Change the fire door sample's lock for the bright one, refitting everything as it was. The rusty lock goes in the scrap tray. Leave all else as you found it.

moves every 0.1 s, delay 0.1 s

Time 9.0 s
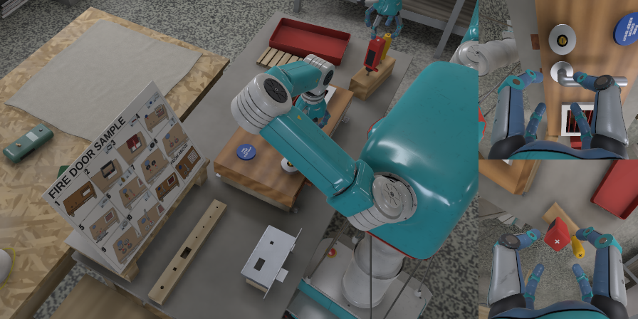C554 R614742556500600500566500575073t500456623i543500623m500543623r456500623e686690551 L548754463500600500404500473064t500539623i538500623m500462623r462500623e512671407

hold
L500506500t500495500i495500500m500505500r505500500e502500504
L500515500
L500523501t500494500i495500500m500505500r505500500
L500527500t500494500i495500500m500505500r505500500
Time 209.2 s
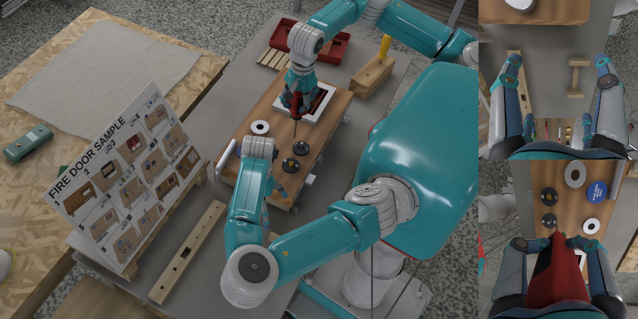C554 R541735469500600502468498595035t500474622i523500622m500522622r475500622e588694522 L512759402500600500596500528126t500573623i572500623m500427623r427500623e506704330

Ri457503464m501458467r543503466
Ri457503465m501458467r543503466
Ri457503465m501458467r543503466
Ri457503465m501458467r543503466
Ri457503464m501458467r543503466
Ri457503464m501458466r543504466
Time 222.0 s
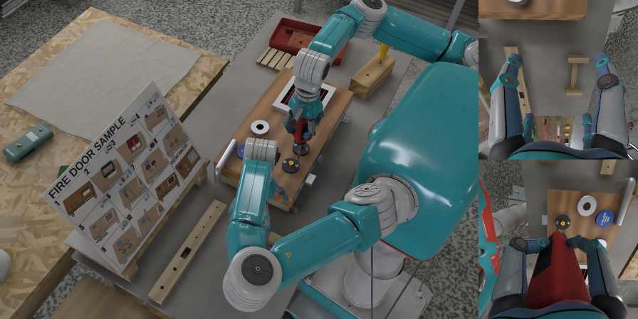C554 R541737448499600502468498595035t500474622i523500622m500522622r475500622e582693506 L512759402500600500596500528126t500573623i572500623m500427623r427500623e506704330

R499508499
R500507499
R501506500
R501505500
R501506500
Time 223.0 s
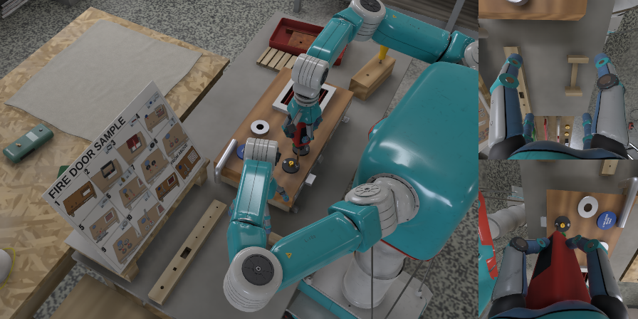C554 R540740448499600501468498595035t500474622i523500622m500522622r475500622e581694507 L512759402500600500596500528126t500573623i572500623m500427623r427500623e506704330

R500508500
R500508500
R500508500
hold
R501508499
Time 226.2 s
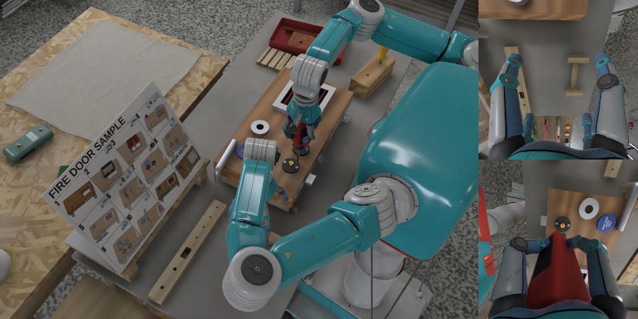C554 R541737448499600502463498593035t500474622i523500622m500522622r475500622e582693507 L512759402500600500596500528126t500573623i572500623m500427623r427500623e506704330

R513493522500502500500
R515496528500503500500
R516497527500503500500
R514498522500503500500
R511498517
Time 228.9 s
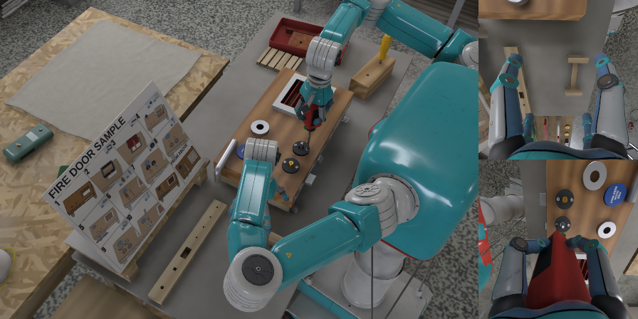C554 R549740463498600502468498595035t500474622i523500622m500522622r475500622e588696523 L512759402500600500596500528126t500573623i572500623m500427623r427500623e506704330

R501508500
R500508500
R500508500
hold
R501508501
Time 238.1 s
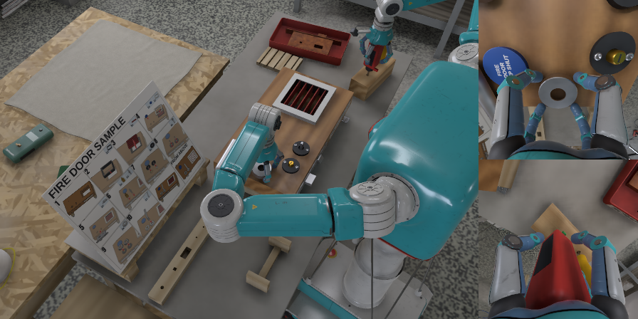C554 R614770557500600502566498575061t500462622i537500623m500537623r463500623e684700555 L515777444500600500596500528061t500537623i537500623m500463623r463500623e492726376

Lt500496500i495500500m500505500r505500500
Lt500496500i495500500m500505500r505500500
Lt500501500i499500500m500502500r500500501
Lt500487497i480500494m500519494r519500494
Lt500474489i463500481m500537481r536500481
Lt500464481i453500468m500546469r546500468
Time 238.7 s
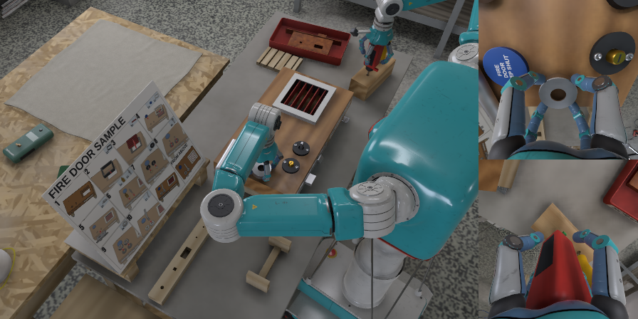C554 R614770557500600502566498575062t500462623i537500623m500538623r462500623e684700555 L515777444500600500596500528052t500533623i534500623m500469622r469500622e492726376

Li454500469m500544471r544500470
Lm500543472r543500472
R501495500 Lt500466481
R501488500
R500479500
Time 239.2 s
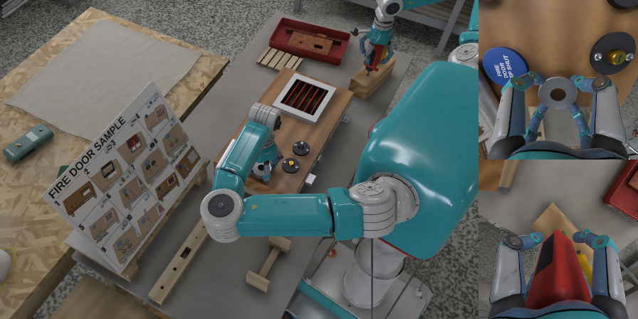C554 R614767557500600502566498575062t500462623i537500623m500538623r462500623e685700555 L515777444500600500596500528051t500533622i533500623m500469622r469500622e492726376

R500470500
R500464499
R501462499
R501462500
R500462500
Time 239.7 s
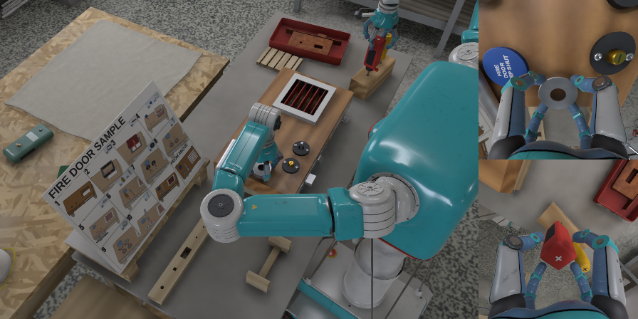C554 R614750557500600502566498575062t500462623i537500623m500538623r462500623e686695553 L516777444500600500596500528051t500533622i533500623m500469622r469500622e492726376

R500467500
R500475499
R501485499
R501493500
Li454501469m501543473r542501473
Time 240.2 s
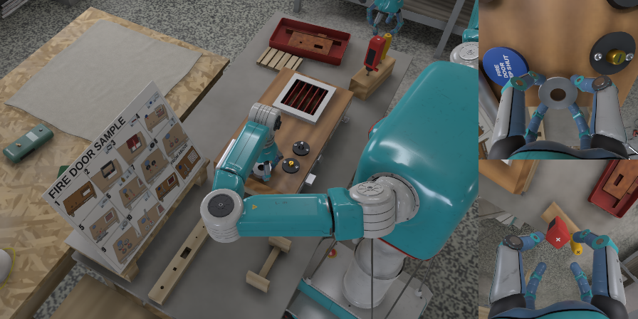C554 R614739557500600502566498575062t500462623i537500623m500538623r462500623e686693553 L515777444500600500596500528051t500533622i533500623m500469622r469500622e492726376

Li454501469m501543473r542501473
Li454501469m501543473r542501473
Li454501469m501543473r542501473
Li454501469m501543473r542501473
R500500499 Li454501469m501543473r542502473
Li454502469m501543473r542502473
R500499500 Li454502469m501543473r542502473
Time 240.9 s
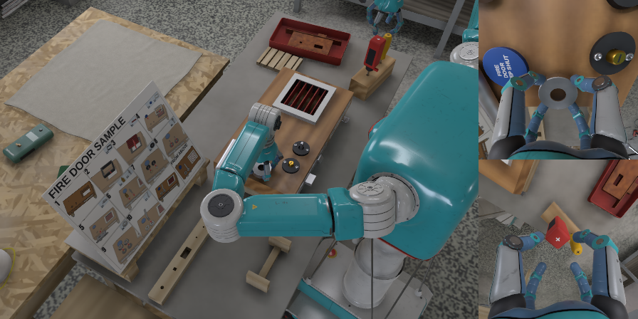C554 R614739557500600502566498575062t500462623i537500623m500538623r462500623e686693553 L515777444500600500596500528051t500533622i533500623m500469622r469500622e492726376

Li454502469m502543473r542502473
Li454502469m502543473r542502473
L501497500i454502469m502543473r542502473
L501491500i454502469m502543473r542502473
L502485500i454502469m502543473r542502473
L509480501i454502469m502543473r542502473
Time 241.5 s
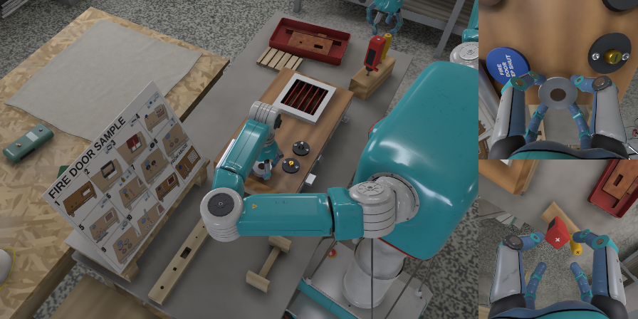C554 R614739557500600502566498575062t500462623i537500623m500538623r462500623e685694553 L516773444500600500596500528051t500533622i533500623m500469622r469500622e492725376

L518478503i454502469m502543473r542502473
L527485505i454502469m502543473r542502473
L534494506i454502468m502543473r542502473
L537499507i454502468m502543473r542502473
L535500506i454502468m502543473r542502473
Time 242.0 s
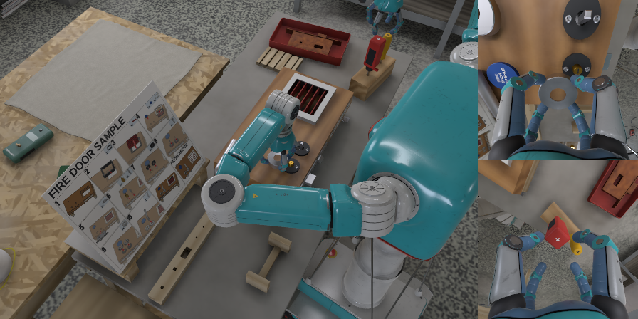C554 R614739557500600502566498575062t500462623i537500623m500538623r462500623e685693553 L533768447499600500596501528051t500533622i533500623m500469622r469500622e493723386

L523505504i454502468m502542473r542502473
L510510501i454502468m502542473r542502473
L503508499i454502469m502542474r542503474
Li454502469m502542474r542503474
Li453502469m502542474r542503474
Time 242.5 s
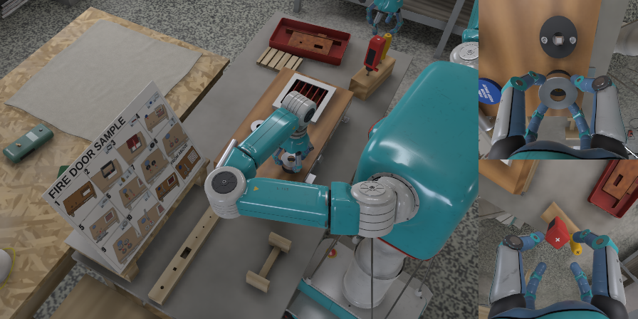C554 R614739557500600502566498575062t500462623i537500623m500538623r462500623e685693553 L537772448500600500596501528051t500533622i533500623m500469622r469500622e494726390

Li453502469m502542474r542503474
Li453503469m502542474r542503474
Li453503468m502542474r542503474
Li453503468m502542474r542503474
Li453503468m502542474r542503474
Li453503468m502542474r542503474
Li453503468m503542474r542503474
L500499500i453503468m503542474r542503474
L500501500i453503468m503542474r542503474
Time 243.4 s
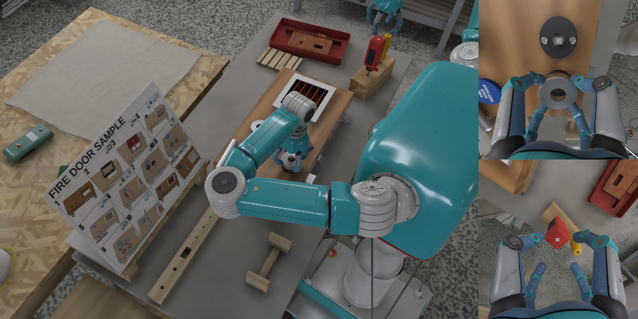C554 R614739557500600502566498575062t500462623i537500623m500538623r462500623e686693553 L537772448500600500596500528051t500533622i533500623m500469622r469500622e494726390

L501504499501500499500i453503468m503542474r542503474
L501505499i453503467m503542474r542503474
L501506499501500499500i453503467m503542474r542503474
L501506500i453503467m503542474r542503474
L501506500i453503468m503542475r542503475
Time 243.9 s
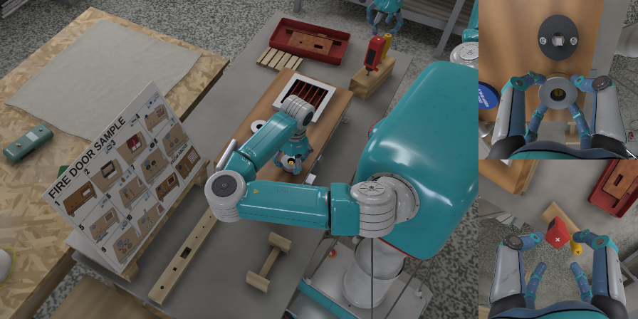C554 R614739557500600502566498575062t500462623i537500623m500538623r462500623e686693553 L537775448501600501596499528051t500533622i533500623m500469622r469500622e494728389

L501507499i453503468m503542475r542503475
L501509499i453503468m503542475r542503475
L501512499i454503468m503542475r541503475
L501515499t500467483i454500470m500543472r543500473
hold
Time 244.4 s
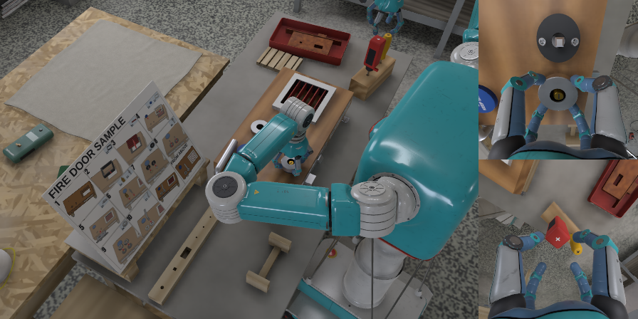C554 R614739557500600502566498575062t500462623i537500623m500538623r462500623e686693553 L537777448501600501596499527050t500533622i534500623m500469621r470500620e494729389

L501513499
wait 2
L501506499
L501502499
L501499500
L501496499
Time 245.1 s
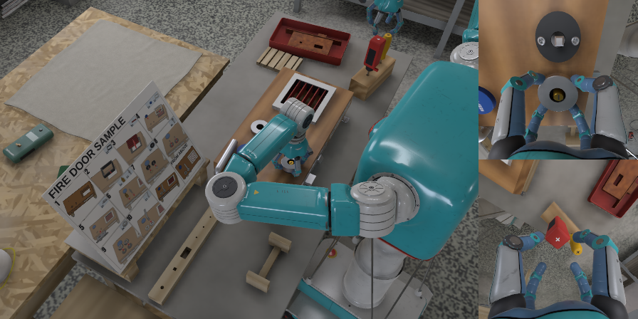C554 R614739557500600502566498575062t500462623i537500623m500538623r462500623e685694553 L537777448501600500596499528050t500533622i534500623m500470621r470500620e494729389

L501496499
hold
L500498500501500500500
hold
hold
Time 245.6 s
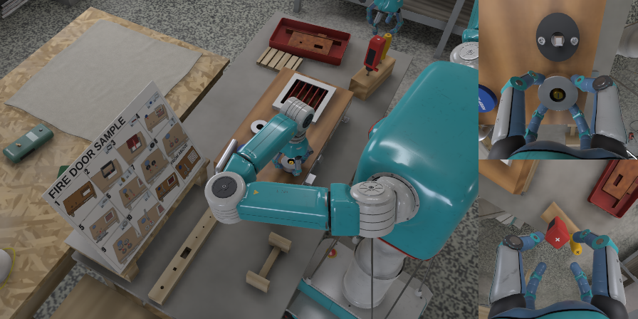C554 R614739557500600502566498575062t500462623i537500623m500538623r462500623e685693553 L537776448501600502596498528050t500533622i534500623m500470621r470500621e494729389

hold
L501495500
L501491499
L501492499
hold
hold
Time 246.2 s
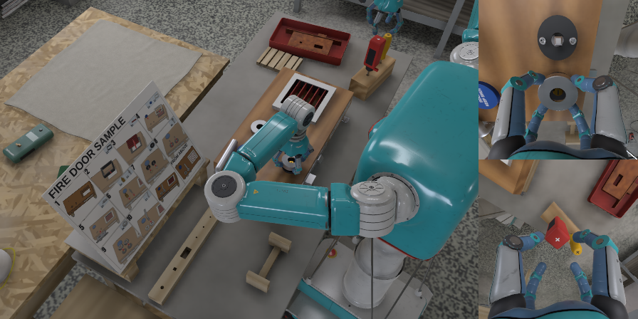C554 R614739557500600502566498575062t500462623i537500623m500538623r462500623e685693553 L537774448501600502596498528050t500533622i534500623m500470621r470500621e494728389

L500499500
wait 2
L501503500
L501507500
L500510499
L500511499
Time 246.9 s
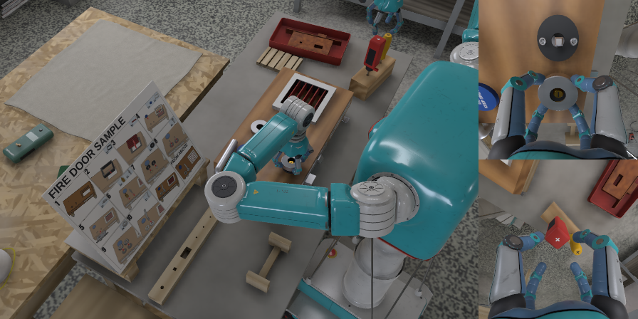C554 R614739557500600502566498575062t500462623i537500623m500538623r462500623e685693553 L537776448501600502596499528050t500533622i534500623m500470621r470500621e494729389

L501512499
L501514499
L501514499
L501514499i453500469m500542474r541500476
hold
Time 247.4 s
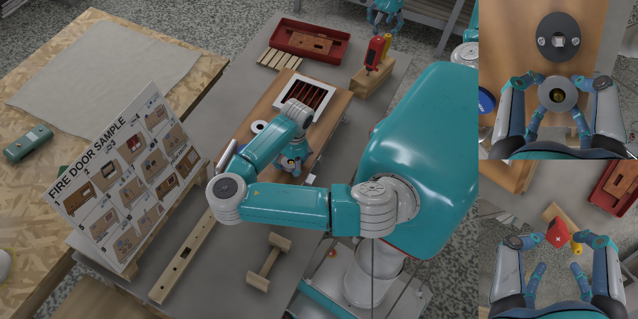C554 R614739557500600502566498575062t500462623i537500623m500538623r462500623e686693553 L537777448501600501596499527050t500533622i535500623m500470620r471500620e494730389

hold
L501508499
L501504499
L501500500
L501496499
L501496499m500542473r541500474
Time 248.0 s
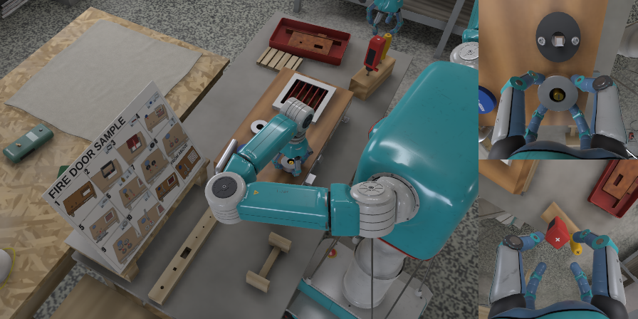C554 R614739557500600502566498575062t500462623i537500623m500538623r462500623e685694553 L537776448501600501596499528050t500533622i535500623m500470621r471500621e494729389

hold
hold
hold
L500494500
L500491500
L500493500
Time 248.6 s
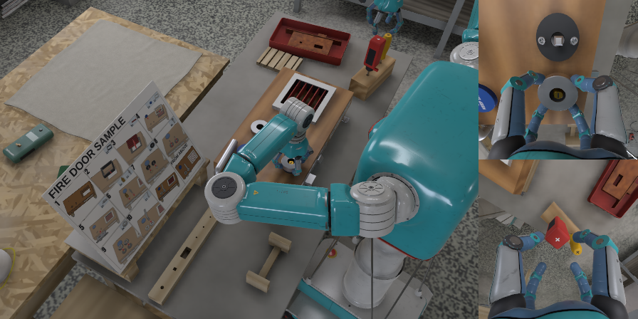C554 R614739557500600502566498575062t500462623i537500623m500538623r462500623e685693553 L537775448501600502596498528050t500533622i535500623m500470621r471500621e494728389

hold
hold
hold
L501502499
L501505499
L501507500r542500472
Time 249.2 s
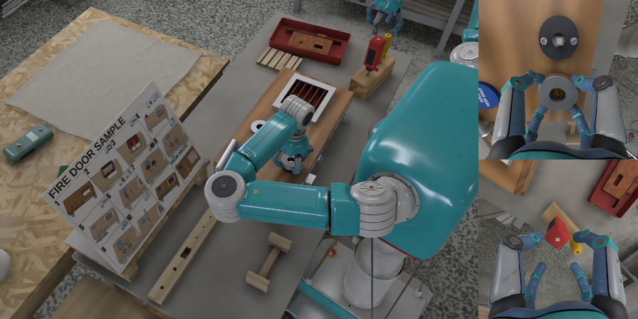C554 R614739557500600502566498575062t500462623i537500623m500538623r462500623e685693553 L537775448501600502596499528050t500533622i535500623m500470621r471500621e494728389

L501508500
L501509499
L501512499
L501514499
L501516499r541500475
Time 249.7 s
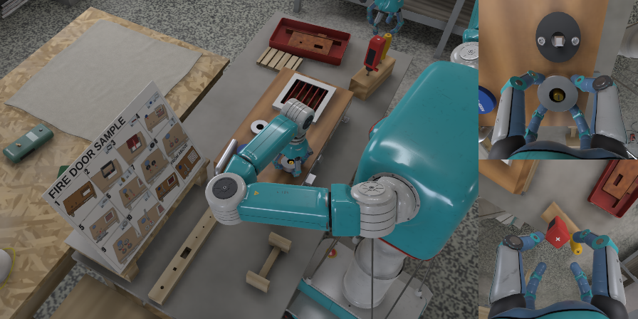C554 R614739557500600502566498575062t500462623i537500623m500538623r462500623e686693553 L537777448500600502596499527050t500533622i535500623m500470621r471500619e494730389

L501516500
hold
hold
L501510500
L501505500
L501500500
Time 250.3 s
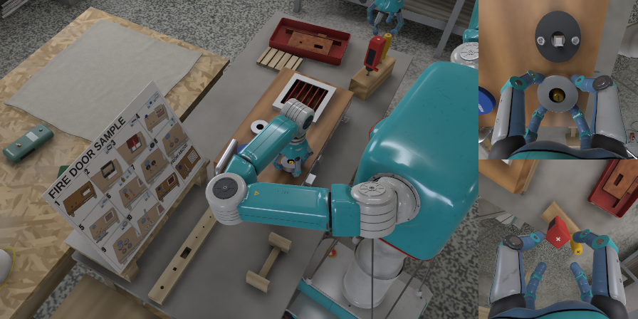C554 R614739557500600502566498575062t500462623i537500623m500538623r462500623e685694553 L537777448501600501596499527050t500533622i535500623m500470621r471500619e494730389

L501496500
hold
L501497499
L501498499
hold
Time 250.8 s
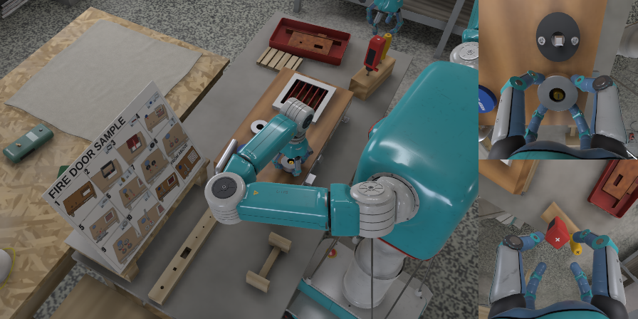C554 R614739557500600502566498575062t500462623i537500623m500538623r462500623e685694553 L537776448501600502596498528050t500533622i535500623m500470621r471500621e494729389

hold
L500494500
L500490500
L501492499
L501496499
hold
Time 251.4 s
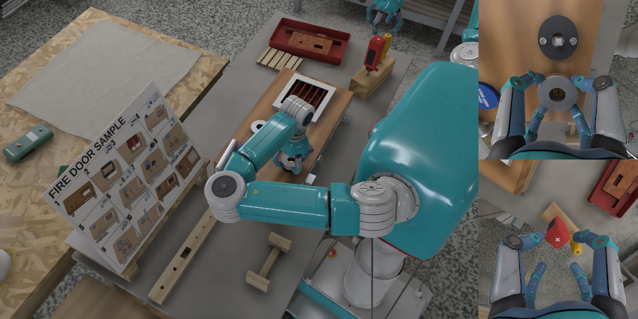C554 R614739557500600502566498575062t500462623i537500623m500538623r462500623e685693553 L537774448501600502596498528050t500533622i535500623m500470621r471500621e494728389

hold
L500499500501500500500
Lr541500473
L500499499502500501500
L501499498503500501500
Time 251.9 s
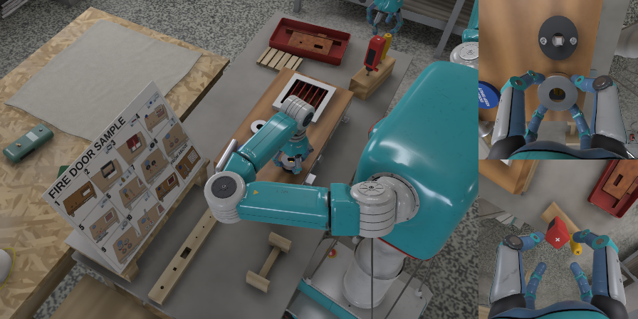C554 R614739557500600502566498575062t500462623i537500623m500538623r462500623e685693553 L537774448501600503596498527050t500533622i535500623m500470621r471500621e494728388

L501499498503500500500
L501500499503500500500
L500500499503500500500
L500499498503500500500
L500499498503500501500
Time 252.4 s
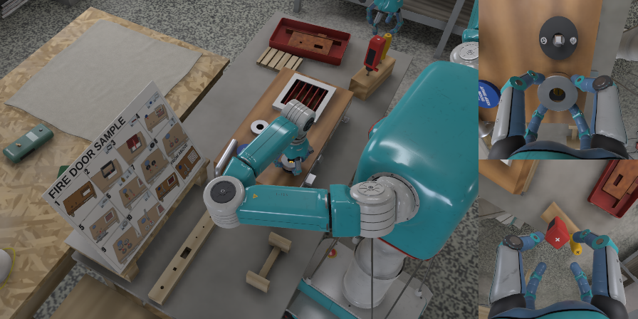C554 R614739557500600502566498575062t500462623i537500623m500538623r462500623e685693553 L537774447501600509596497527050t500533622i535500623m500470621r471500621e493729385

L501499499503500501500
L501500499502500500500
L501499499502500500500
L500499499
hold
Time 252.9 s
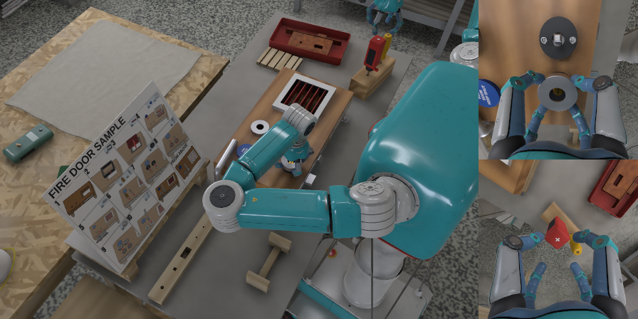C554 R614739557500600502566498575062t500462623i537500623m500538623r462500623e685693553 L537774447500599513596497527050t500533622i535500623m500470621r471500621e493729383

hold
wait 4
L501502500
L502505500
L502505499
L501504499
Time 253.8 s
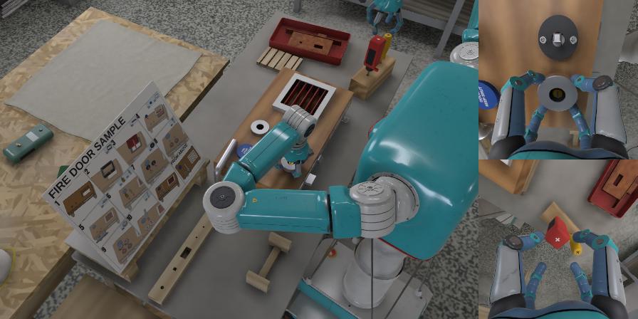C554 R614739557500600502566498575062t500462623i537500623m500538623r462500623e685693553 L537777447500599513596497527050t500533622i535500623m500470621r471500621e493730383

L500502500
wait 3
Li452500470r541500472
hold
hold
L501500499
hold
hold
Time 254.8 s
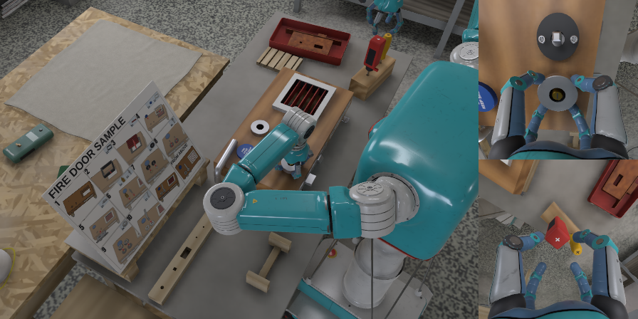C554 R614739557500600502566498575062t500462623i537500623m500538623r462500623e686693553 L537777447500599513596497527050t500533622i535500623m500470621r471500620e493731383

hold
L501500500t500482494i472500490m500525490r524500490
Lt500499500i499500500m500501500r501500500
Lt500501500i501500500m500499500r499500500
Lt500503500i502500500m500498500r498500501
Lt500503500i502500500m500498500r497500501
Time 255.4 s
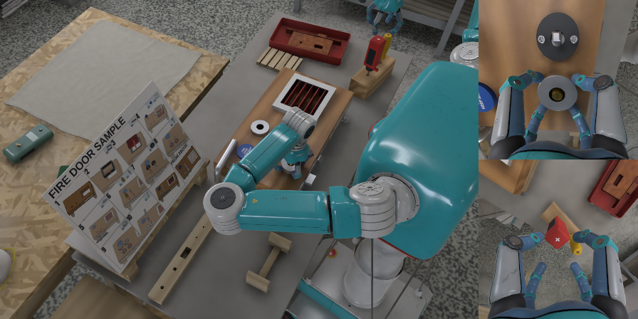C554 R614739557500600502566498575062t500462623i537500623m500538623r462500623e686693553 L537777447500599513596497527056t500536622i538500624m500467622r470500620e493731383

Lt500506500i504500499m500493500r491500501
Li504500499m500491500r488500502
Lt500503501m500493501r485500503
L500500499i501500500r484500503
Lr483500503
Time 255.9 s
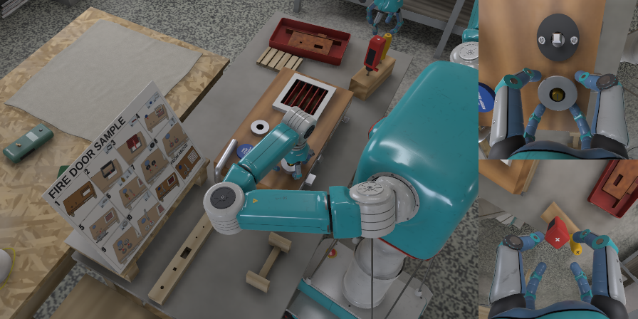C554 R614739557500600502566498575062t500462623i537500623m500538623r462500623e686693553 L537777448500599513596497527069t500541623i542500623m500459623r465500621e493731383

Lr483500503
L501501499499500500500r483500502
L501502499498500500500r482500502
L501502499498500500500r483500502
L501502498498500500500
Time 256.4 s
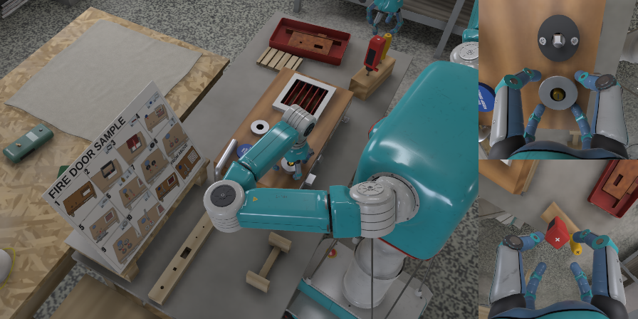C554 R614739557500600502566498575062t500462623i537500623m500538623r462500623e686693553 L537777448500599510596497527069t500541623i542500623m500459623r457500623e493730385

L501502498498500500500r486500501
L501502498498500500500
L500502499498500500500
L500501499498500500500r492500500
L501501499498500500500r495500500
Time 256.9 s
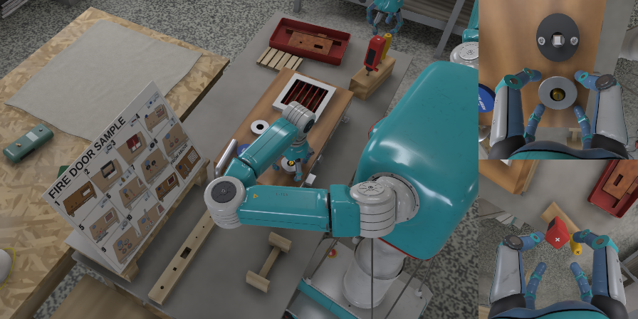C554 R614739557500600502566498575062t500462623i537500623m500538623r462500623e686694553 L537777448500600505596498527069t500541623i542500623m500459623r449500624e494730387

L501500500498500500500r499500500
Lr501500500
L500499500498500500500r505500500
Lr508500499
L501498500498500500500r508500499
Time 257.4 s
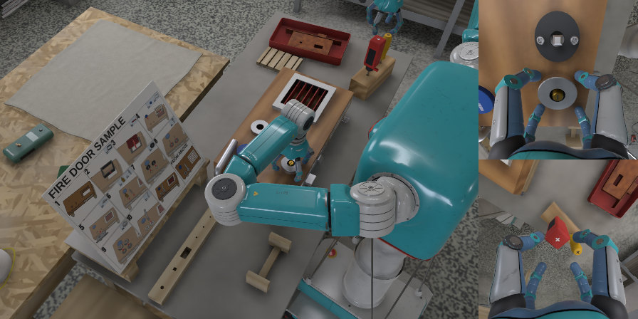C554 R614739557500600502566498575062t500462623i537500623m500538623r462500623e685693553 L537777448500600502596499527069t500541623i542500623m500459623r452500624e494730388

L501498500498500500500r506500499
hold
Lr502500500
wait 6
Lt500495500i495500500m500505500r505500500
L500498501
Lt500495500i495500500m500505500r505500500
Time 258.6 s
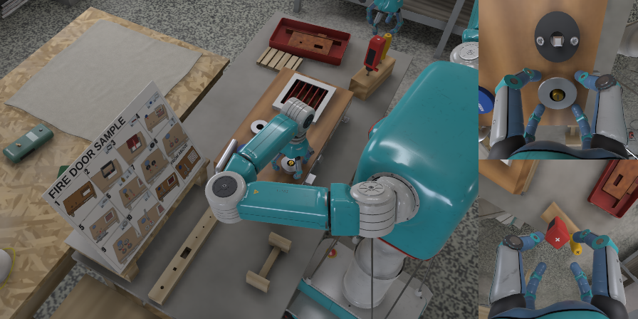C554 R614739557500600502566498575062t500462623i537500623m500538623r462500623e686693553 L537777448500600500596500527063t500538623i539500623m500461623r461500623e494729390

Lt500495500i495500500m500505500r505500500
Lt500494500i495500500m500505500r505500500
Lt500494500i495500500m500505500r505500500
Lt500499500i495500500m500500501r505500500
Lt500492498i490500498m500510498r510500498
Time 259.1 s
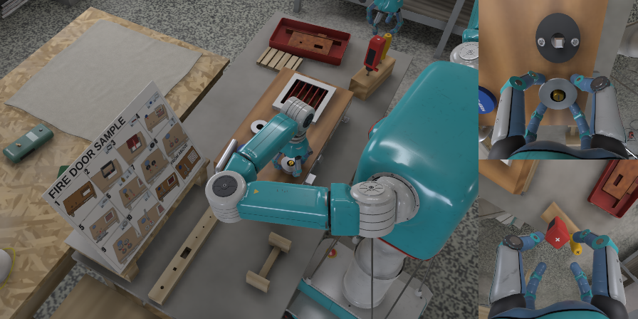C554 R614739557500600502566498575062t500462623i537500623m500538623r462500623e685693553 L537777448500600500596500527055t500534624i534500623m500465623r466500623e494729390

Lt500478491i471500488m500530488r529500488
Lt500467482i457500474m500544473r543500474
Lt500464479i454500469m500546468r546500469
Lt500465480i455500470m500546469r545500470
Lm500545470
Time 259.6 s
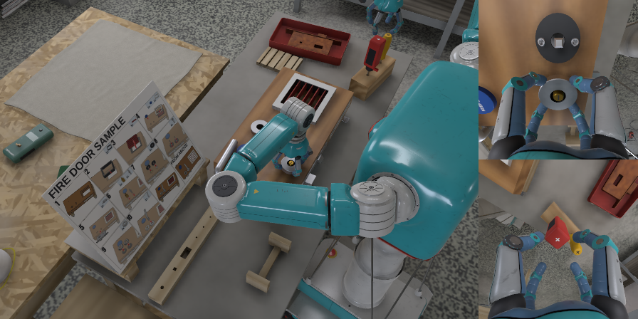C554 R614739557500600502566498575062t500462623i537500623m500538623r462500623e685693553 L537777448500600500596500527050t500531623i532500622m500468622r468500622e494729390

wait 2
L500502500
L500504500
L500506499
L500509499
L500509499499500500500
hold
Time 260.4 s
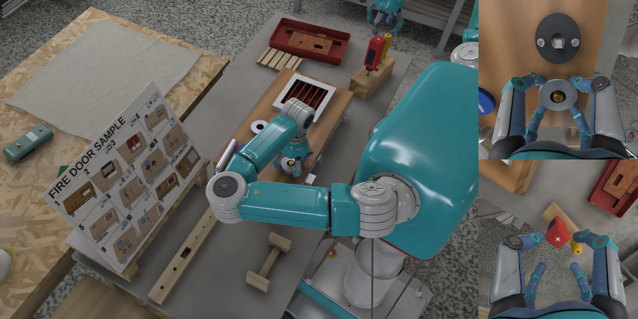C554 R614739557500600502566498575062t500462623i537500623m500538623r462500623e686693553 L537777448500600501596500527050t500531622i532500622m500468622r468500622e494730390

hold
L500505499
L500501499
L500498500
L500496500
L500496499
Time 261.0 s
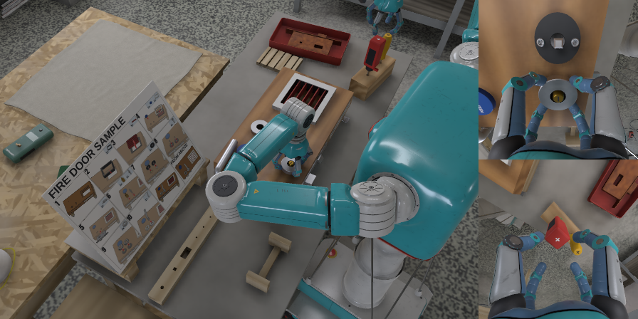C554 R614739557500600502566498575062t500462623i537500623m500538623r462500623e685694553 L537777448500600500596500527050t500531622i532500622m500468622r468500622e494730390

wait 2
L500497500t500481493i474500490m500527490r526500490
R501499499 L500498500t500499500i499500500m500501500r501500500
L500499499t500501500i501500500m500499500r499500500
L500498499t500502500i502500500m500498500r498500500
L500492500t500503500i503500500m500497500r498500500
L499484501t500507500i507500500m500493500r493500500
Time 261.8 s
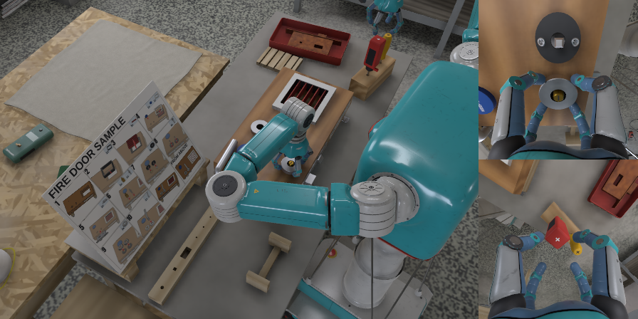C554 R614739557500600502566498575062t500462623i537500623m500538623r462500623e686693553 L537775448500600500596500527058t500535623i535500623m500464623r465500623e494729390

L495477508t500516500i515500500m500485500r484500500
L489475518t500513500m500487500r486500500
L481483531
L475494539i504500500
L473499543r499500500
